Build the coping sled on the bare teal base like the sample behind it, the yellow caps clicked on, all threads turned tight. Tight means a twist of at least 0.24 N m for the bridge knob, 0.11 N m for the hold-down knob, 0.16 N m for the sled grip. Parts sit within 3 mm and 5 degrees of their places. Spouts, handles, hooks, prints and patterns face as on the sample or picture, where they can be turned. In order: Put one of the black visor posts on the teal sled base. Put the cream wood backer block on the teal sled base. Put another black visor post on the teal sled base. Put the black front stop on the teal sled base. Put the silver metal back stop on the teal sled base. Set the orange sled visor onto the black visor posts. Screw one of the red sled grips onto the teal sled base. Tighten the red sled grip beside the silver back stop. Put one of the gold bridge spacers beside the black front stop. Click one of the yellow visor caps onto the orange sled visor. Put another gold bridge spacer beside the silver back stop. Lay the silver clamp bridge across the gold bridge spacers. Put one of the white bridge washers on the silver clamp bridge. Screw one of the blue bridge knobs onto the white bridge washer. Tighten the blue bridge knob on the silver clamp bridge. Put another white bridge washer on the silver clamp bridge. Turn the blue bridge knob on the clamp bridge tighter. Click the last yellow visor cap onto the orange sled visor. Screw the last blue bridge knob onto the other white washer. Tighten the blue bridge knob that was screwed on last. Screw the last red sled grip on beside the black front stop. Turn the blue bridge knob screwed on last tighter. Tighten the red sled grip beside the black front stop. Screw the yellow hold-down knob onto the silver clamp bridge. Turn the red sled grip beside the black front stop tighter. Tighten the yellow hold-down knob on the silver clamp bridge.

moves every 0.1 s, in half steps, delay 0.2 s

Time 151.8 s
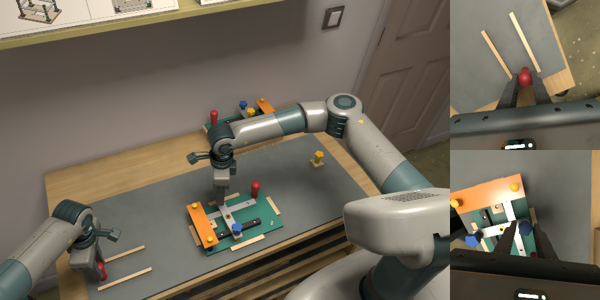C546 R499736419500600500476500597040e582657432 L414741358500600500510500400029e397656276

R501498498500354500500
R501500498500354500500e496500500
R503500499500354500500
R503498499500354500500
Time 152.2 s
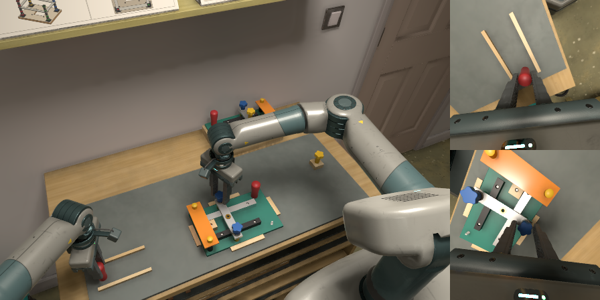C546 R499736419500600500413500549040e582657432 L414741358500600500510500400029e397656276

R503498499500362500500
R503498499500400500500
R503498499500452500486
R503498499500524500500
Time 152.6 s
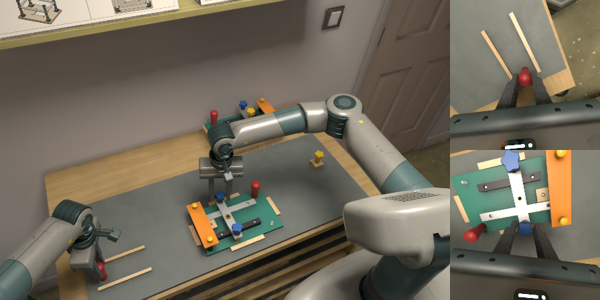C546 R499736419500600500402500483040e582657432 L414741358500600500510500400029e397656276

R503498499500584500500
R501498498500624500500
R503498499500640500500e497498501
R503498499500646500493
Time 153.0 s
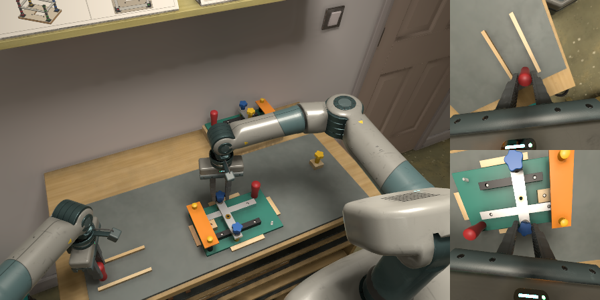C546 R499736419500600500400500505032e582657432 L414741358500600500510500400029e397656276

R503498499500648500504
R503498499500648500500
R503498499500648500500
R503498499500648500500e497498501
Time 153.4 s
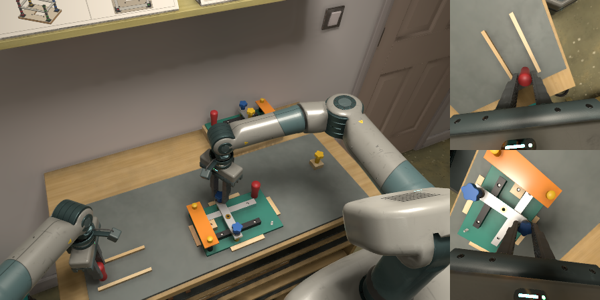C546 R499736419500600500436500576032e582657432 L414741358500600500510501400029e397656276

R503498499500650500500
R503498499500650500500
R503498499500650500500
R504498498500648500500
